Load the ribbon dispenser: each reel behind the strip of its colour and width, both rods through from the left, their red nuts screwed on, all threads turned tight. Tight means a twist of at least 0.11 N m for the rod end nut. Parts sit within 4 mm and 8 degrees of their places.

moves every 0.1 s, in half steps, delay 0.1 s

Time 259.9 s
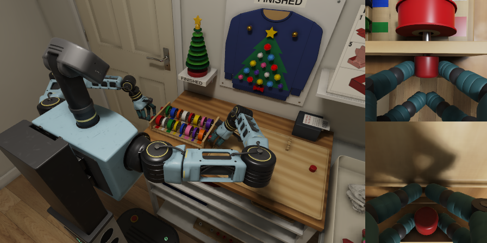C541 R530692428459588523452500412002t519489629i519507628m481518631r481482631e545627341 L448691474539592494453515413019t519518631i519482631m481494630r481506630e351629470

L496500493568502462500
L498500492561502466500
L498500492550500470500e475524482
R501498497 L499500494534500479500
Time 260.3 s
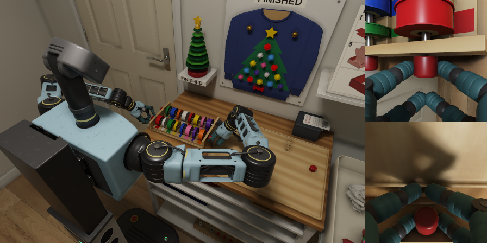C541 R530692428459588523452500412002t519489629i519507628m481518631r481482631e545627341 L448691474559575530461559430019t519517631i519482631m481494630r481506630e341633465

R502498496
R503498493
R503498493
R504500495
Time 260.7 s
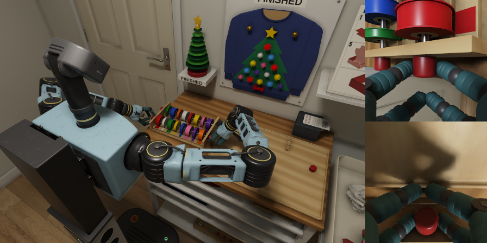C541 R531692428459588523452500412002t519488629i519507628m481518631r481482631e545627340 L449691473564567538465569437019t519517630i519481632m481494630r481506630e340634464

hold
R502498496 L497500499
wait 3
Rt500499500i500501500m500491497r500508497
R501498497t500490502i500512503m500501500r500498500
Rt500474503i500529504m500518501r500481501
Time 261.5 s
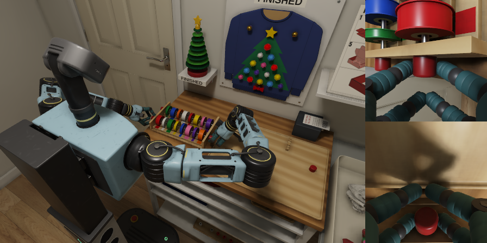C541 R531692428459588523452500412002t519488629i519507628m481518631r481482631e545627340 L449691473564567538465569437019t519516630i519481632m481494630r481506630e340634464

R499498498t500489502i500513502m500504500r500497500
Rt500488500i500517501m500513500r500488500 Lt499497499i500512496
R497498499t500491499i500513499m500511499r500489499
Rt500491499
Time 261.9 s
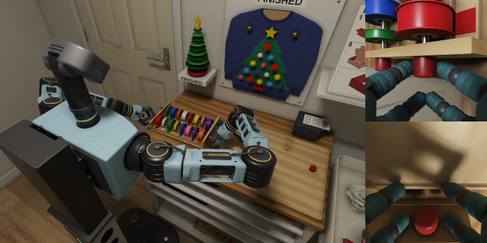C541 R531692428459588523452500412043t519469632i519528632m481529632r481471632e545627340 L449691473564567538465569437019t519517631i519481632m481494630r481506630e340634464

hold
Ri500503500
R501494497t500506500i500493500m500494500r500506500
R506480494t500502500i500498500m500498500r500502500 L497500499491500505500
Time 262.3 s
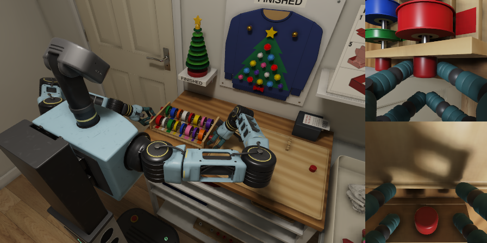C541 R531692428459588523452500412059t519462631i519538631m481538631r481462631e545627340 L449691473564567538465569437019t518517631i519481632m481494630r481506630e340634464

R511464491502498499500t500505499i500492499m500492499r500508499 L497500499481500511500
R513456490504482495500t500505500i500495500m500495500r500505500 L497500502469500518500
R511458491508462490500m500495500r500505500 L498500504457500526500
R507464496513434483500t500505500i500496500m500495500r500505500 L499498503450500530500
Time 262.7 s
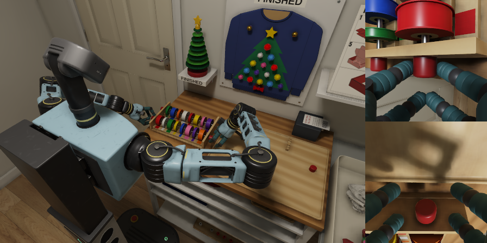C541 R533687427459588522454501411047t519468631i519531631m481531631r481468631e545626339 L449691473561573532462562431019t518517631i519481632m481494630r481506630e341633465

R503470498517410478500t500502500i500499500m500499500r500501500 L499496503447500529500
R500472500520394474500t500504499i500494499m500494499r500505499 L501496502447500529500
R500472500522388471500t500502500i500498500m500498500r500503500 L501496502446500530500
R497474499522386471500t500503500i500496500m500495500r500505500e502486534 L500498500446502530500
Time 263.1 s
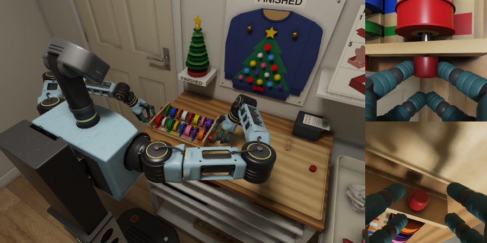C541 R534682426461591512499513401039t519472631i519528631m481528631r481472631e545625343 L448691474547588508455532417019t518518631i519482631m481494630r481506630e347628468

R497478499524384470500t500499501i500501501m500500501r500499501 L502498499446500530500
R497484499523384472500t500503499i500495499m500495499r500504499 L502498499447500529500
R496490498525384471500t500500501i500501500m500501500r500499500 L502498499446500527500
R495494496530388473500t500500501 L503498501446500527500
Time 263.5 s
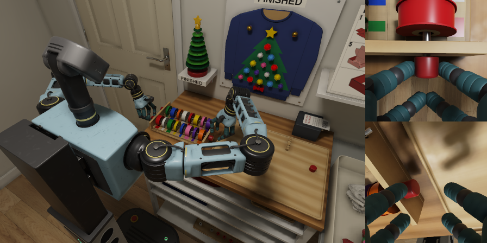C541 R534678426473596502564519425035t519474631i519525631m481525631r481475631e545623348 L448691473530593479452496412019t518518631i519483631m481494630r481506630e357628472

R495500496538390475500t500499501 L503500501447500529500
R496506493542390477500 L500500500447500529500
R496512493545390478500 L500500500447500529500
R496516493545390478500 L501500502447500529500
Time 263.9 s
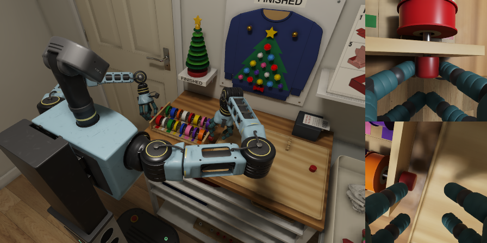C541 R534678426485599509597516484035t519474632i519526631m481525631r481474631e545624344 L448691473515586451455461419019t518518631i519483631m481494630r481506630e369631474

R496520493545392478500 L503500501449500528500
R496522493545392478500 L502500499458500523500
R496522493545394478500 L499500498466500518500
R495520496542402480500 L497500499481500511500
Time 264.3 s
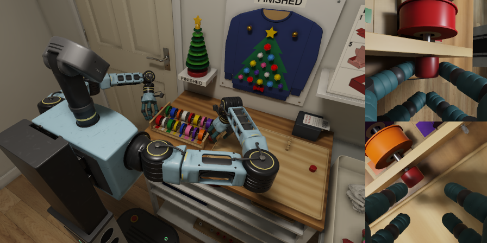C541 R534682425486595528584496555036t519474632i519526631m481525631r481474631e544626332 L449691473502567425465431437019t518518631i519483631m481494630r481506630e387637472

R496520498536416483500 Lt500494498i500509497
R494522501525442487500
R494528506514466492500
R490532511 L497500499500500500500
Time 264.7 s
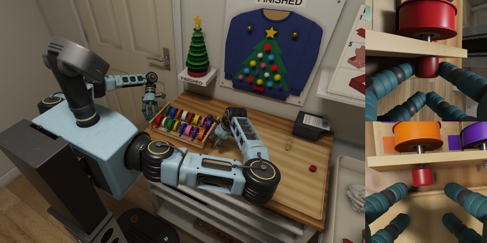C541 R533685425480590538553477582036t519474632i519526631m481525631r481474631e543627328 L448691473499562422468426442019t518518631i519483631m481494630r481506630e389638471

R489532513502494499500e506504522
R492522510e505498516
hold
hold
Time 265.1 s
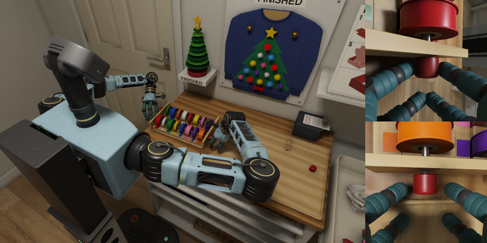C541 R532691427479590539547474585036t519474632i519526631m481525631r481474631e544627330 L449691473499562421468425442019t518518631i519483631m481494630r481506630e389638471

hold
hold
R496502500510500494500t500503499i500497500m500497500r500503500 Lt501492497i499513495m500511495r500489495
R494502501521500488500t500508498i500491498m500491498r500509498 Lt501484494i499526488m500522487r500478487
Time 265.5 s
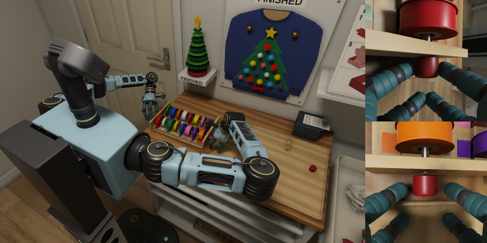C541 R532691427479589539547474585035t519474632i519526631m481525631r481474631e544627330 L448691473499562421468426442019t518518631i519483631m481494630r481506630e389638471

R495502499535500481500t500503499i500497500m500498500r500503500 L498498497t500475488i499538477m500533475r500467475
R495502496546500475500t500507498i500490497m500489497r500510497 Lt500474486i499539474m500535472r500465472
R497500495554500470500t500498501i500502501m500502501r500498501 Li499540474
R495500496554500470500t500498501i500498501m500497501r500502501
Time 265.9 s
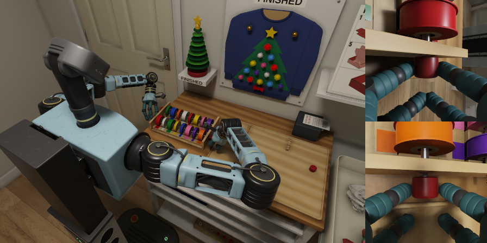C541 R532692428487583554543456579024t519479630i519520630m481520630r481480630e542627324 L448691473499562421468426442017t519516630i519483631m481495630r481505630e389638471

R493498497547500474500i500503502m500499502r500501502 L497498499
R492498495537498480500i500502501m500497501
R493498497523498488500m500496500r500504500
R495498499510498497500t500501500i500498500m500498500r500501500 L497498499502500499500
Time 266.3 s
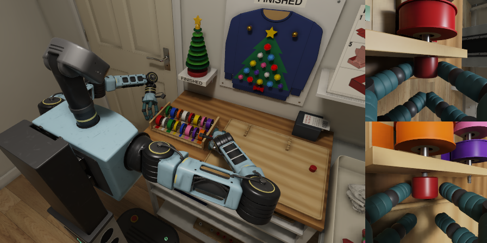C541 R532691428499566575535430562027t519478631i519521631m481517631r481482631e539627315 L448691473499562421468426442017t519516630i519483631m481495630r481505630e389638471

R497498499495500503500t500512496i500481493m500484493r500516493 L497498499510500494500
R500498500480500510500t500505500i500495500m500498500r500503500 L497498499522500487500e458476511
R501498502463500520500t500502499i500497499m500497499r500502499 L496498498541500478500
R499498503449500528500t500513496i500481493m500487494r500512495 L495496496554500470500
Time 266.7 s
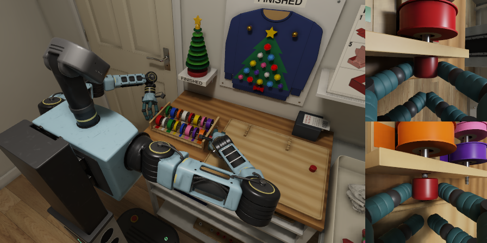C541 R532691428498568573535432564022t519480631i519518631m481509629r481491629e539627317 L449691473502568427465432436017t519516630i519483631m481495630r481505630e383635473

R497496502439500534500t500522489i500466481m500472482r500527483 L493496497563500465500
R495494503435498536500t500520491i500470484m500477485r500523486 L494496494566500463500
R495494503435498536500t500520491i500470483m500478486r500522486 L495496496568500462500
R498494504435498536500t500522489i500466480m500476483r500525483 L494496494567500460500
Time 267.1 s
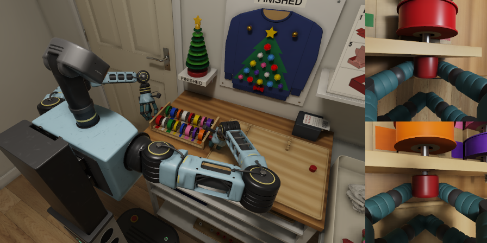C541 R532692428486585550545460580018t519482630i519516630m481504627r481494627e543628325 L448692473514586451456461419016t519516629i519483631m481495630r481505630e370630474

R498494504435500536500t500520491i500470483m500479486r500522486e515496615 L494496494567500460500
R498494504435500536500t500522489i500466480m500476483r500525483 L494498494567500460500
R498494504436500533500t500524488i500463476m500473480r500528480 L496498493565500461500
R499494503436500533500 L496498493566502463500
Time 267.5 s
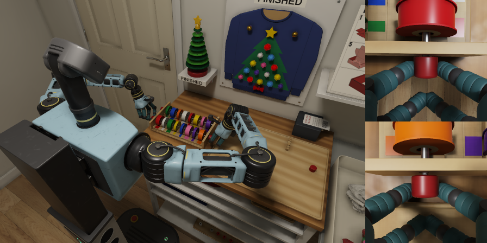C541 R532692428466593516548503588018t519482630i519516630m481504627r481494627e545628343 L448692473535593488452506412016t519516629i519483631m481495630r481505630e354627471

R500496504437500535500 L496500493566502463500t499476488i500540473
R499496503437500535500 L496500493565502461500
R499498503446500530500 L498498492557502466500
R497496502459500522500t500519492i500471484m500479486r500521486 L498498492543502474500
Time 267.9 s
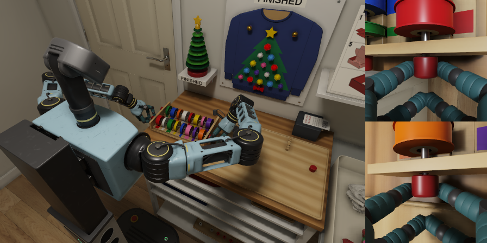C541 R531692428447583483543544579018t519482630i519516630m481504627r481494627e542630364 L448692474554582522458548423016t519516629i519483631m481495630r481505630e344630466

R497496499477500512500t500507498i500489496m500492496r500508496 L499498494526500485500
R496496498493500504500t500499500i500501500m500501500r500499500 L499498494509500495500
R498496497510500494500t500496500i500502500m500503500r500497500 L498498497491500505500
R498496497524500486500t500496500i500502500m500504500r500497500 L499498498476502514500e517474513
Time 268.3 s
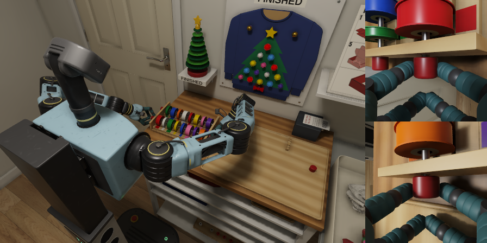C541 R531691428439573469538561569022t519481630i519520631m481506628r481493628e538633374 L448691473562570536464566434017t518516629i519483631m481495630r481505630e341633464

R499498494543500474500t500497500 L499498503457502526500
R499498494559500467500t500501500i500501499 L502498503439500534500
R498498492571500462500t500502500i500500499r500499500 L502496503429500540500
R498496492574500460500 L504496502422500542500
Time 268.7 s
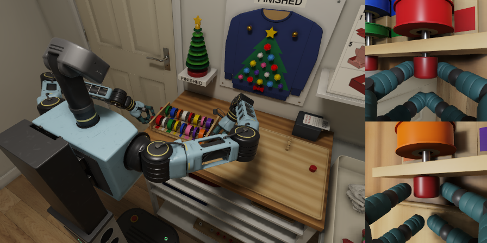C541 R531692428452587489545536582026t519479630i519521631m481509628r481490628e544629357 L448692474550585515456540420016t518516629i519483631m481495630r481505630e347627468

R497496495576500459500 L504496502421500543500
R495496496576500459500 L504498502421500543500
R494498494578500458500 L505498501421502543500
R496498493578500458500i500499500m500501500r500498500 L505498501421502543500
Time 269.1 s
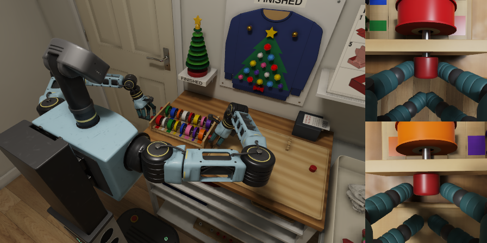C541 R532692428471593524548493587025t519480630i519521630m481509628r481490628e545628339 L448692474530593479452496412016t518516629i519483631m481495630r481505630e357626472

R496498493576500459500m500503500r500497500 L504500500421500543500
R496498493574500460500t500502501i500497501m500504503r500497503 L503500501422500542500t500476489i500541472
R494498494564498467500 L503500501434500534500
R490498494550496475500t500503501i500497501m500502503 L502500499449500528500
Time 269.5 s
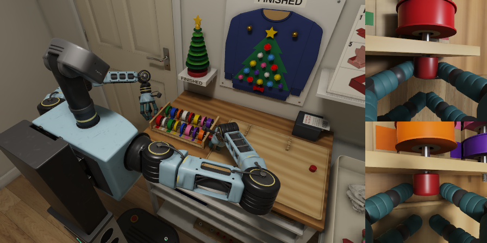C541 R532692428493578562541446573024t519480630i519521630m481511628r481487628e541628320 L448691473508578438460446426017t518516630i519483631m481495630r481505630e377632474

R490498494531496486500t500504499i500492498m500496499r500504499 L499500498468500517500
R491498496516498492500t500514494i500476489m500480490r500520490
Rt500523488i500463478m500468479r500532479
Rt500524487i500461475m500471479r500529479
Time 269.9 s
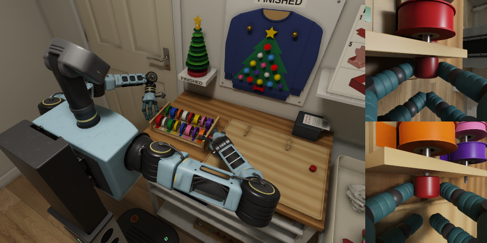C541 R532691428500563578532426559021t519482631i519519631m481508628r481492628e538627315 L449691473500562422467426441017t518516630i519484631m481495630r481505630e389637472

Rt500525487i500459474m500472480r500528480
hold
R496498498495500503500 L498500497508500498500
R497498499485500509500 L495498496518500491500
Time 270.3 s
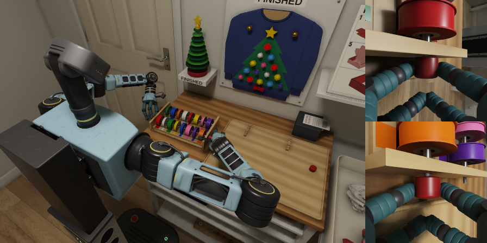C541 R532691428501562579532425558019t519484629i519519631m481505627r481495627e538627314 L449691473500562421468425442017t518516630i519483631m481495630r481505630e389637472

R497498499468500517500 L495498496532502483500
R498496501453500526500 L495496496547502474500e417460512
R497496502442498532500 L495496496559500467500
R497494502437498535500 L495496496564500462500
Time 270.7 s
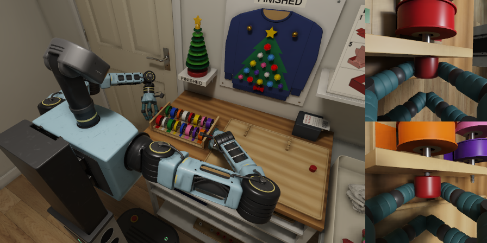C541 R532692428494576565540442571018t519484629i519519631m481505627r481495627e541628320 L449691473506576436461442428017t518516630i519484631m481495630r481505630e377631474

R497494502435498536500e528498593 L495496496565500461500
R497494502435500536500 L494496494567500460500
R498494504435500536500 L494496494568500462500
R498496504435500536500 L494498494566502463500
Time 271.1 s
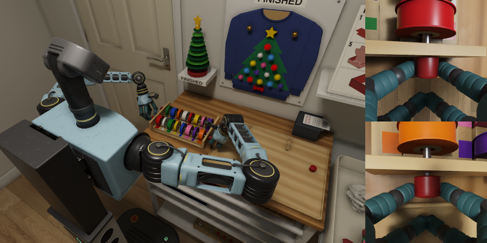C541 R532692428478590538547476585018t519484629i519519631m481505627r481495627e544628332 L449692473522591464453478414017t518516630i519484631m481495630r481505630e363627473

R498496504437500535500 L494498494566502463500
R499498503436500533500 L496498493566502463500
R499498503436500533500 L496500493565502461500
R499500503434500534500 L495500491565502461500
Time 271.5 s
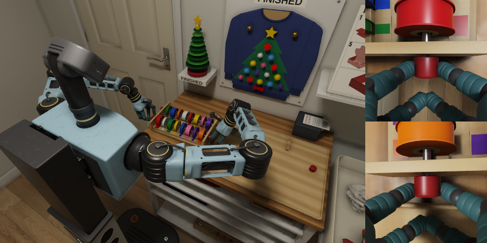C541 R531692428456590499547524585018t519484629i519519631m481505627r481495627e544629356 L448692474544589506454528416017t518516630i519484631m481495630r481505630e348626468

R499500503442500532500 L495500491560502464500
R499500503453500526500 L498500492550502470500
R498498501468500517500t500513496i500477490m500485492r500515492 L498498492534502479500
Rt500501500i500501500m500499500r500499500
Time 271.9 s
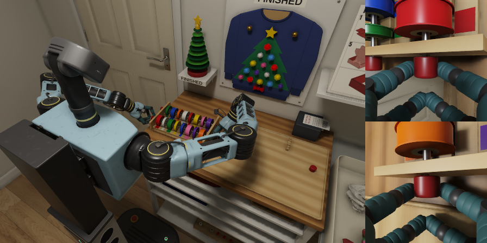C541 R531692428442577474540555573018t519484629i519519631m481505627r481495627e540633371 L448691474559575531461559430017t518516630i519483631m481495630r481505630e342630465

R499498498501500497500t500498500i500502500m500502500r500498500 L500498496500500500500e505492504
R498500497515500491500t500496500i500504500m500504500r500496500 L501500497485500509500
R499498494534500479500 L501500502466500521500
R500498493553500471500t500498500e539468398 L500500504447500532500
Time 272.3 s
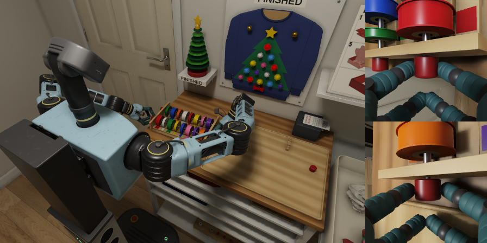C541 R531691428441575471539559571025t519481630i519522631m481507628r481492627e539633373 L448691473561572533463563432017t518516630i519484631m481495630r481505630e342630465

R499496491566500463500t500501500i500499500m500509502r500492502 L500496504433500540500
R498496492572500461500t500500501i500499500m500511503r500490503 L502496503425500542500
R496496493576502459500t500499501m500510503r500490503 L502496503422500542500
R495496496576500459500t500498501m500507502r500493502 L504498502421500543500
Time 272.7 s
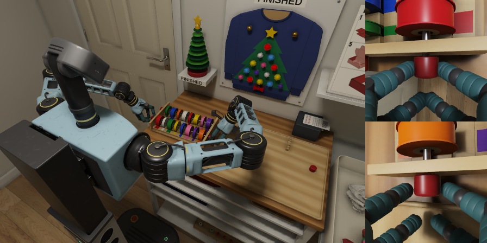C541 R531692427457590498547524585026t519480630i519523631m481515629r481486629e545628354 L448692474544589506454528416017t519516630i519484631m481495630r481505630e349624469

R495496496576500459500 L504498502421500543500
R495498496576500459500r500497501 L504498502421500543500
R496498493576500459500m500502500 L504500502421500543500
R496498493578500458500 L503500501421500543500
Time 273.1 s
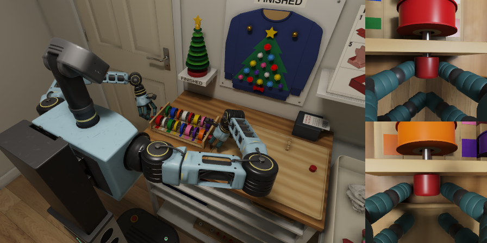C541 R532692428480590539547474585028t519478631i519522631m481521631r481479631e544628332 L448692474521590463453476415017t518517630i519484631m481495630r481505630e364626473

R494498494571498462500t500505500i500495500m500495500r500505500 L503502501428500539500
R491498493559498470500m500495500 L502502499440500531500
Rt500506500i500495500r500505500 L501500497
R492498498508498498500t500500499i500500499m500495500r500505500 L498500497493500504500
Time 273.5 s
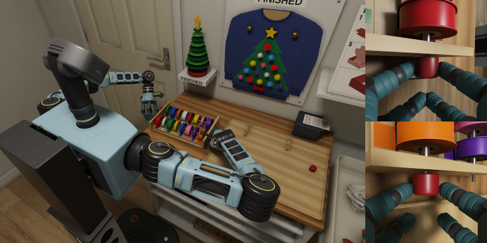C541 R532692428499570572536433565023t519481631i519520631m481519631r481481631e539627317 L448691473503569428464434435017t518517630i519484631m481495630r481505630e384633473

R496498500479498512500t500506498i500491497m500493498r500507498 L495498496523500488500
R497496502459498525500t500516493i500474489m500478490r500522490 L493498497547500477500e422458514
R497496502444498531500t500526487i500462478m500467479r500533479 L493496497560500469500
R497494502437498535500t500528485i500460475m500470479r500530478 L494496494565500464500
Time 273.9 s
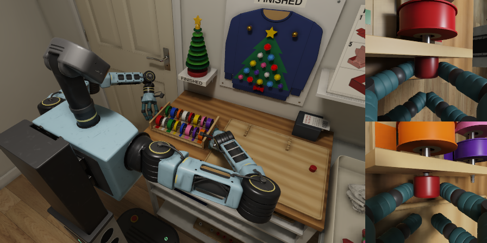C541 R532692428494575565539442571020t519483631i519519631m481506627r481494627e541628320 L449691473506576435461442428017t518517630i519484631m481495630r481505630e377630474

R497494502435498536500i500459475m500474482r500526481e528498593 L494496494566500463500
R497494502435500536500i500459474 L495496496568500462500
R498494504435500536500 L495498496568500462500
R498496504435500536500 L494498494567502460500
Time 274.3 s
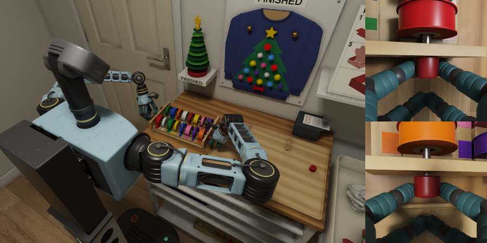C541 R532692428478590538547475585019t519484630i519518631m481505626r481495627e544628332 L448692473522591464453478414017t518517630i519484631m481495630r481505630e364625473

R498496504435500536500 L494498494565502461500
R499498503437500535500 L494500494565502461500
R499498503436500533500 L496500493566502463500
R499500503436500533500 L496500493566500463500
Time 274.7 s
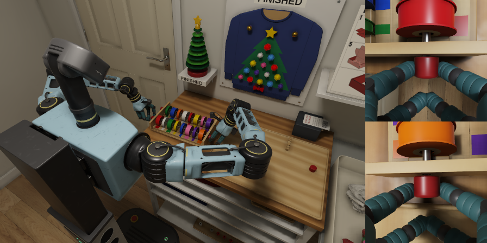C541 R531692428458591503547519586018t519484630i519518631m481505626r481495627e545629351 L448692474542591501453523415017t518517630i519484631m481495630r481505630e351623470

R499500503441500530500 L498500492561500466500
R499500503451500527500 L498500492550502470500
R500498500466500518500 L498500492536502478500
R499498498 L499498494
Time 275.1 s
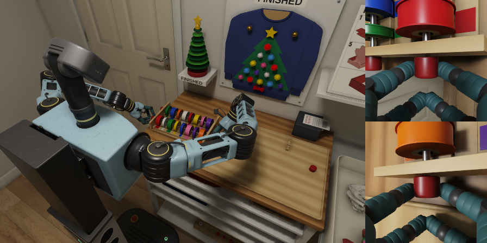C541 R531691428442577474540555573018t519484630i519518631m481505626r481495627e540632371 L448691474559575531461559429017t518517630i519484631m481495630r481505630e343628466

hold
hold
R498500497500500500500 L500500496502500499500
hold
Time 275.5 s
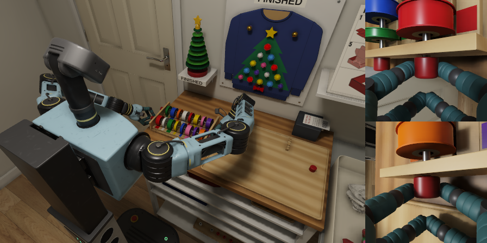C541 R531691428439572468538562568018t518484630i519518631m481505626r481495627e537634376 L448691473563569536464567435017t518517630i519484631m481495630r481505630e342630465

hold
hold
hold
Rt500514494i500477490m500486492r500514492 L500500500498500501500
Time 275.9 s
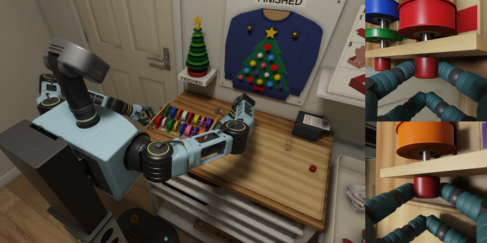C541 R531691428439572467537563568018t518484630i519518631m481505626r481495627e537634376 L448691473563568537465568435017t518517630i519484631m481495630r481505630e341630465

R497500499505500497500t500501500i500501500m500501500r500499500 L500500500495500503500i499540471
R499500498514500492500t500498500i500502500m500502500r500498500 L500500500486500508500
R498500497526500485500t500496500i500504500m500504500r500496500e525478448 L501500502474500515500
R499498494545500473500t500496500 L499500503455500527500
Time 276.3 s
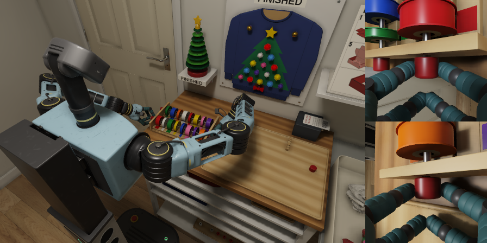C541 R531691428440574469538561570023t518482630i519521631m481507627r481493627e538633374 L448691473562570534464565433017t518517630i519484631m481495630r481505630e342630465

R500498493559500467500 L500498504440500536500
R498496492571500462500i500499500m500507502r500493502 L500498504429500540500
R497496495576500459500i500499500m500509503r500490503 L502498503422500542500
R497496495578500458500t500499501m500510503r500490503 L504498502421500543500
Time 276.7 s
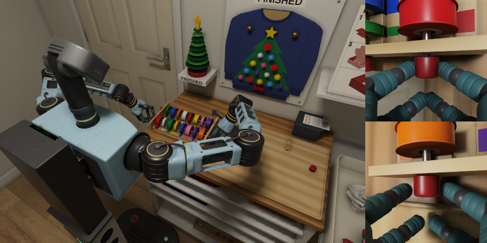C541 R531692428454589493546530584028t518479630i519523631m481511627r481490627e544629357 L448692474547587511455535418017t518517630i519484631m481495630r481505630e348624468

R495496496578500458500m500508503r500492503 L504498502421500543500
R494496494576500459500 L504498502421500543500e605516524
R494496494576500459500m500503501r500497501 L504498502421500543500i499539473
R496498493576500459500 L504500502421500543500
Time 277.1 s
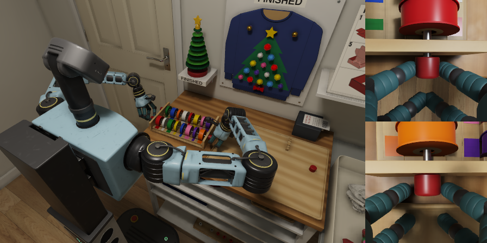C541 R531692428480590539546474585028t518478631i519522631m481521631r481479631e544628329 L448692473521590463453476415017t518517630i519485630m481495630r481505630e367625474

R497498495574500460500t500505500i500495500m500495500r500505500 L504500502422500542500
R494498494566498466500m500495500 L504500502433500536500
R492498495550498475500t500505500i500495500m500495500r500505500 L503502501451500527500
R491498496523496491500t500501500i500501500m500495500r500505500 L502500499481500511500
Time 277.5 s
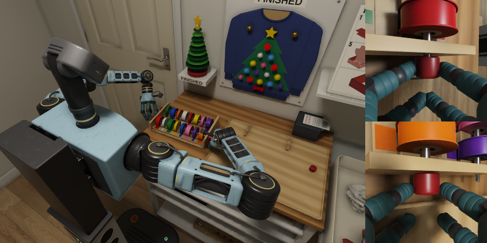C541 R532692428497573569538437568023t518481631i519520631m481519631r481482631e540627318 L448691473504572431462437432017t518517631i519485630m481495630r481505630e382631474

R495496499494498506500t500511496i500484494m500486494r500514494 L498500497510500497500
R497496499467500519500t500521490i500468484m500473485r500528485 L495498496535500481500e437464512
R498496501449500528500t500527485i500459474m500466476r500534476 L493498497553500471500
R497496502441498533500i500460475m500474482r500526481 L492496495561500466500
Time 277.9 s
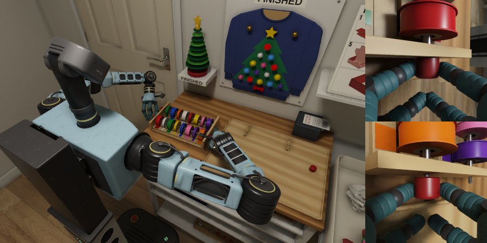C541 R532692428497570571537434566019t518483631i519519631m481506627r481494627e539627317 L449691473503571429463435433017t518517631i519485630m481495630r481505630e383631473

R497494502435498536500t500526486i500459474m500474482r500526481 L493496497566498463500
R497494502435498536500e526496598 L493496497566498463500
R497494502435500536500 L492496495568500462500
R499494503435500536500 L494496494568500462500
